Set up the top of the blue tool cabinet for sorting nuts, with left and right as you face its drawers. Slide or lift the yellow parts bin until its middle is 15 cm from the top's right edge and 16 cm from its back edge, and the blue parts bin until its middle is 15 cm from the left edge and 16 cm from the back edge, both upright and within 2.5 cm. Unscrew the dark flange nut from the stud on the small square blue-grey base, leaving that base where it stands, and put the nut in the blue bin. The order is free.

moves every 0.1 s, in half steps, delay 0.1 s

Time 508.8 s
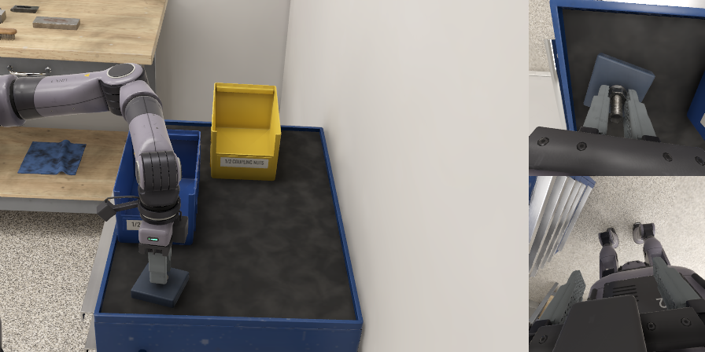C534 R377658475501600500431500428094e330622424 L469710477501600500487500599023e445654546

L500508500501380503500e497492501
L500508500501382503500e497490496
L500508500499382502500e498492499
L500508500499380502500
L500508500501380503500
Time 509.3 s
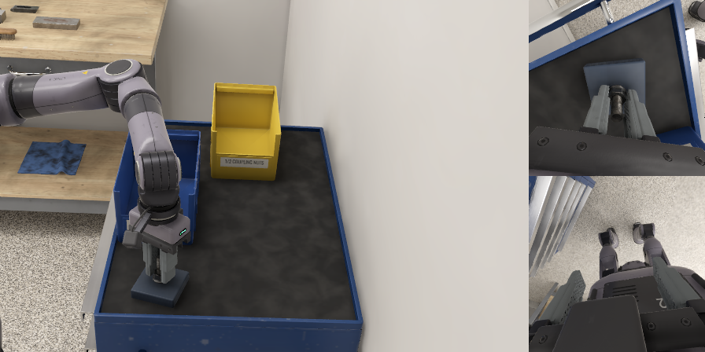C534 R377658475501600500431500428094e330622424 L469710477501600500405501532023e444652545

L500508500502380501500
L500508500502382501500
L500508500499382502500
L500510500499382502500e497488496
L500510500501382503500
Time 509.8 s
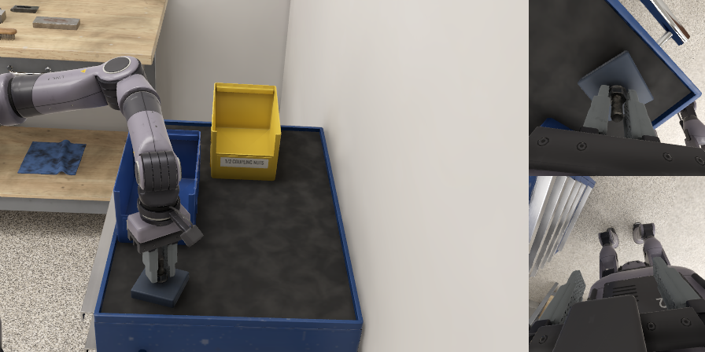C534 R377658475501600500431500428094e330622424 L468710477500600500430500429023e443650545

L500510500501380503500
L500510500501382503500
L500510500501382503500
L500510500501382503500
L500508500501382503500e496486495
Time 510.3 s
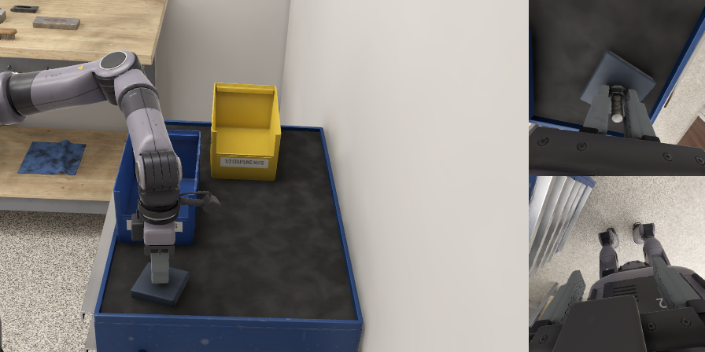C534 R377658475501600500431500428094e330622424 L468710477500600500533500406023e443647544

L500504500501382503510
L500504500502396501500
L500504500502416501500
L500504500500452500500
L500500500500484500500
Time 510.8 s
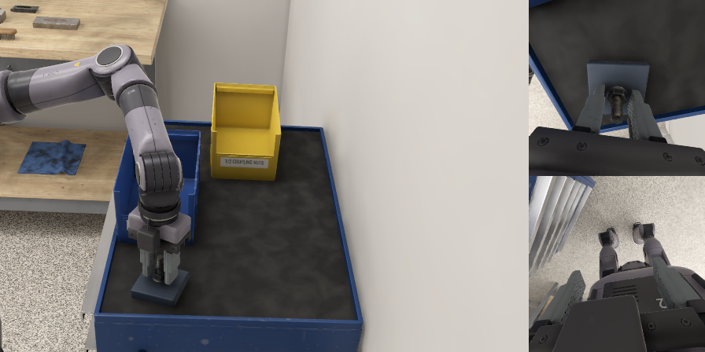C534 R378658475500600500431500428094e330622424 L469711477500600500596500471033e442644543

hold
hold
hold
hold
L500500500500550500500
L500500500500600500500
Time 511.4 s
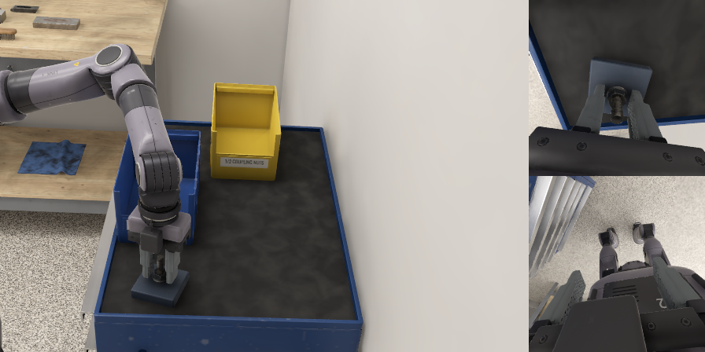C534 R377658475501600500431500428094e330622424 L468710477500600500591500459033e442645543

L502500501500614500500
L500500500500618500500e502508501
L500500500498618499500
L500498500498620499500
L500500500500620500500
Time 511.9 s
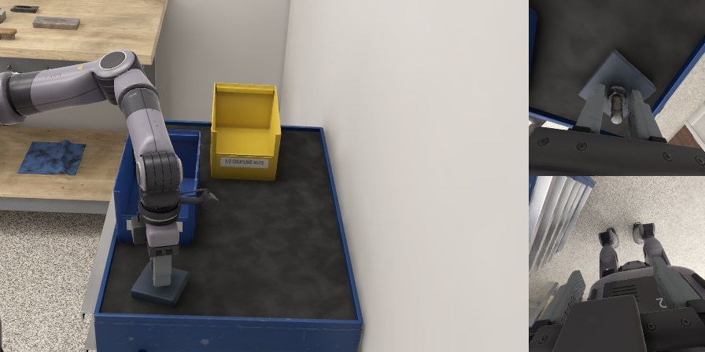C534 R377658475501600500431500428094e330622424 L468710477499600500504500400033e443648544

L500500500501618498500
L500500500498618499500e501502503
L500500500498618499500
L500500500501618498500
L500500500501618498500
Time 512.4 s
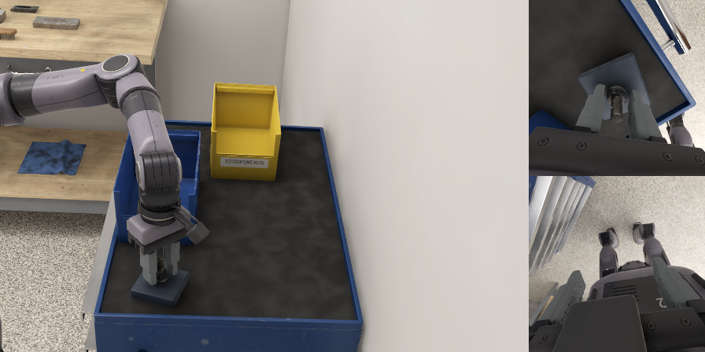C534 R377658475501600500431500428094e330622424 L468710477500600501412501453033e444650545

L501500498500618500500
L500500500500618500500
L500500500500616500500
L500500500498618499500e501500503
L500500500498618499500
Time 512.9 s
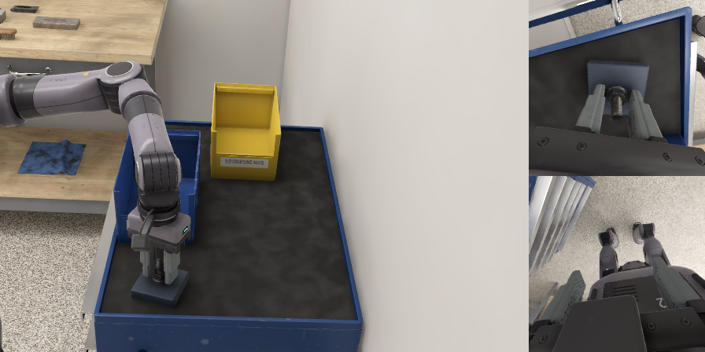C534 R378658475501600500431500428094e330622424 L469710477500600500419500558033e444653545

L500500500500618500500
L500500500501620498500
L500500500499620497500
L500500500500618500500
L500500500500616500467e501502498
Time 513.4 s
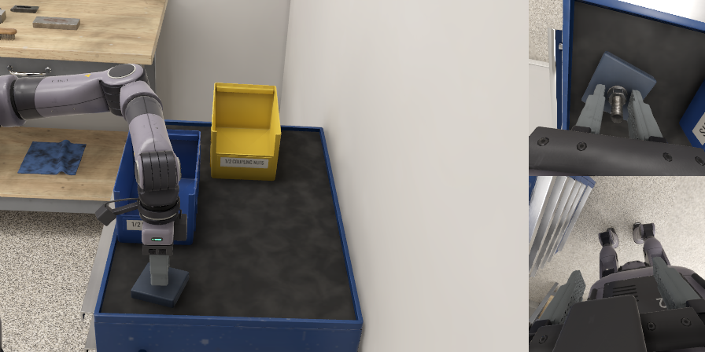C534 R377658475501600500431500428094e330622424 L468710477500600500517500599033e445655546

L501500498501604498500
L500500500501576498500
L500500500500500500500
L500500500499422502500
L500502500500388500500
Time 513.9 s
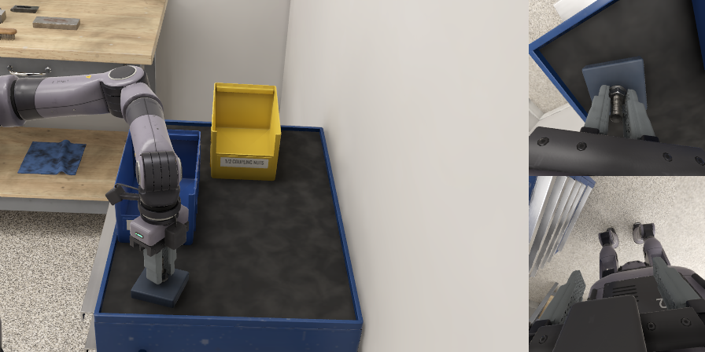C534 R378658475501600500431500428094e330622424 L469710477500600500542500591020e445655546

L500506500500382500500e498492499
L500506500499382502500
L500506500499380502500
L498506499499382502500
L498506499499382502500e498492499
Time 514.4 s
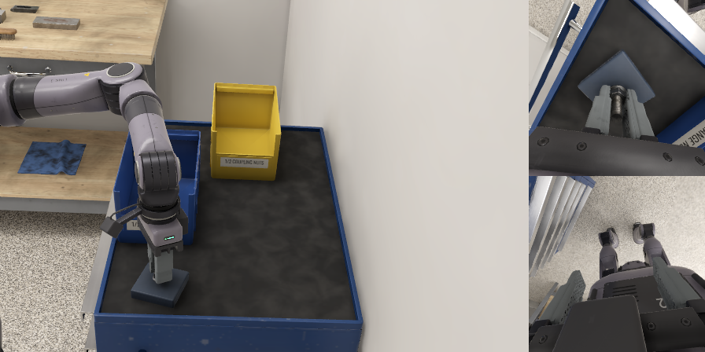C534 R377658475501600500431500428094e330622424 L469710477501600500437501577020e445654546

L498508499501380503500
L499508497501382503500
L499508497499382502500
L501508498499382502500e496488498
L501508498499380502500
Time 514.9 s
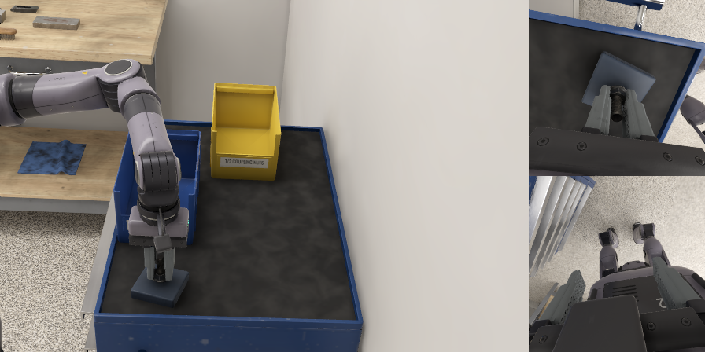C534 R377658475501600500431500428094e330622424 L468710477500600501403501476020e444651545

L501508498499382502500
L501508498499382502500
L501508498499382502500
L501508498499382502500
L501508498499382502500e496490498
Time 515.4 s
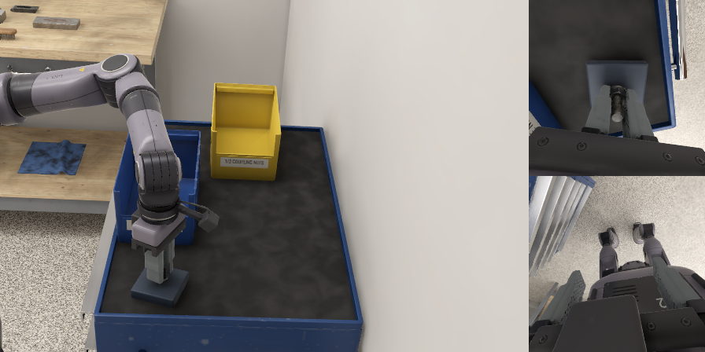C534 R377658475501600500431500428094e330622424 L468710477500600500478500402020e443649544

L501508498501380503500e496488495
L501508498501382503500e496488495
L500506500499382502500
L500504500499384502513
L500504500501396503500
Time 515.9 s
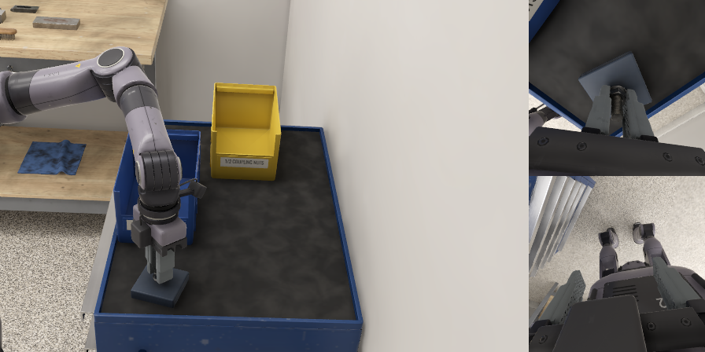C534 R377658475501600500431500428094e330622424 L468710477500600500578500437020e442645544

L500504500501414503500
L500504500499450502500
hold
L500500500500498500500
hold
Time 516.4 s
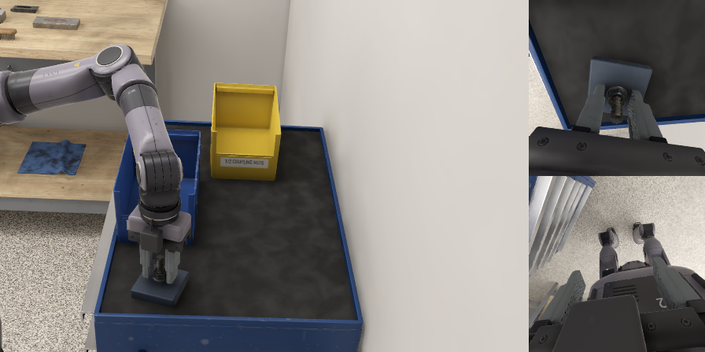C534 R378658475501600500431500428094e330622424 L469710477500600499596500474033e442645544

L500500500
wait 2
L500500500500550500500
L500500500500600500500
L502500501501616498500
L500500500499618497500e502504501
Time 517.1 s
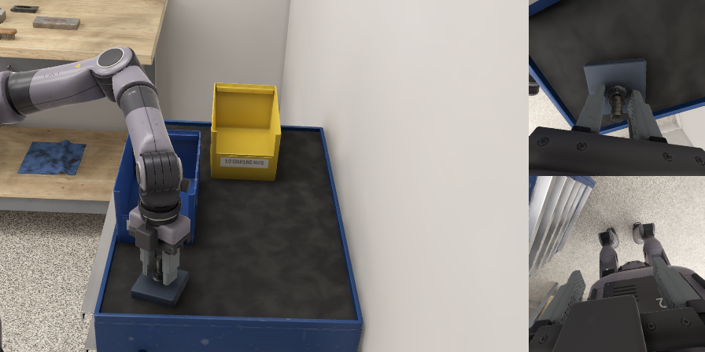C534 R378658475501600500431500428094e330622424 L469710477499600500573500432033e442647544

L500500500499618497500
L500498500501618498500
L500500500500618500500
L500500500500616500500
L500500500500618500500
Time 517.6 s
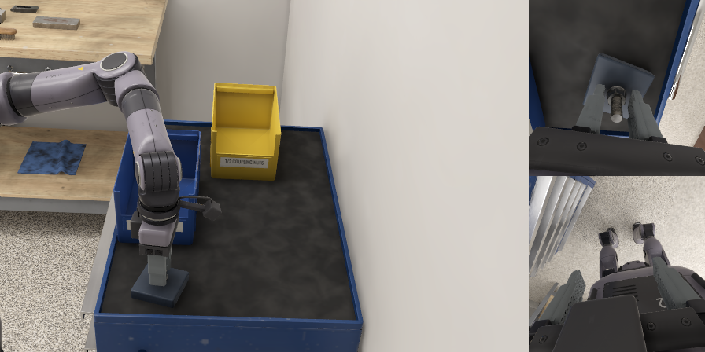C534 R378658475501600500431500428094e330622424 L469710477500600500472500404033e443649544

L500500500499620497500
L500500500499618497500e502502501
L500498500501620498500
L500498500500618500500
L500500500500616500500
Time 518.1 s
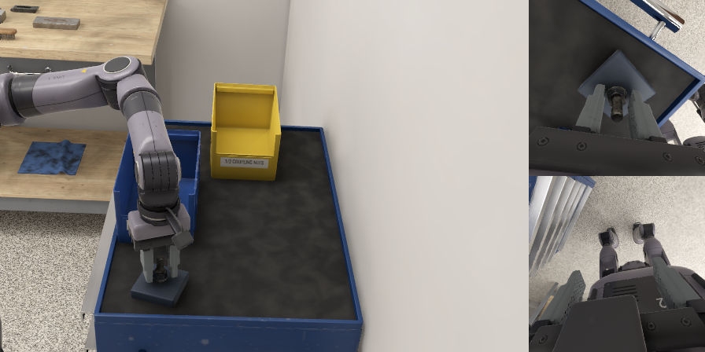C534 R377658475501600500431500428094e330622424 L468710477501600500401501485033e444652545

L500502500500618500500
L500500500500618500500e500504504
L500500500500618500500
L500500500498618499500
L502502501498618499500
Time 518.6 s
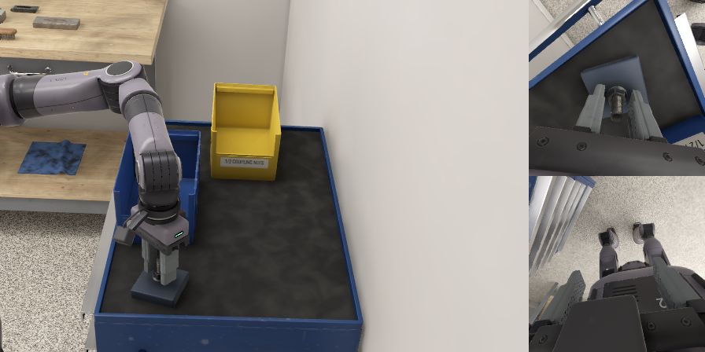C534 R377658475501600500431500428094e330622424 L468710477500600500443500582033e445654545

L502500501501618498500
L500500500501618498500e500500496
L498500499501616498467
L500498500500602500500
L500500500500576500500
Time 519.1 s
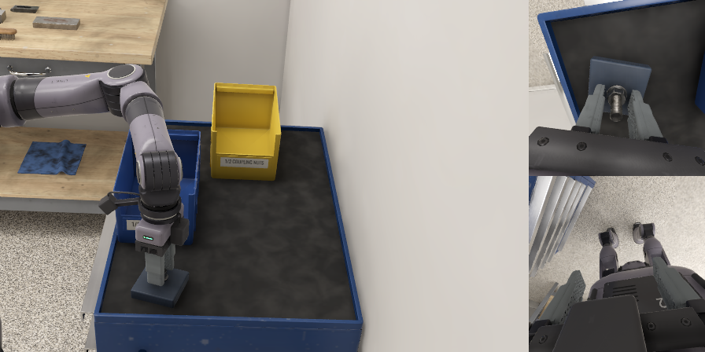C534 R377658475501600500431500428094e330622424 L468710477500600500546500589033e445655545

L500500500500500500500
L500502500500424500500
L500504500500388500500e498492504
L500506500499382502500
L500506500499382502500
